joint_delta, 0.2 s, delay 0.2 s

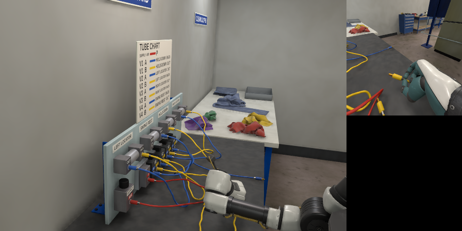R joints 21 3 71 -49 -101 145, 453 -418 904, 34 -49 -80, -77 -63 6, 0, tips 17 43 106, 18 59 108, 7 44 67, -10 41 60, -22 40 54. Torso joints 425. Base. Camera 275 652 1510, 35 -90 -26, -93 -37 3

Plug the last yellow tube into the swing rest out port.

R424508609290590514501t503517488i503483489m500500500r500501499l500500499 B500500500
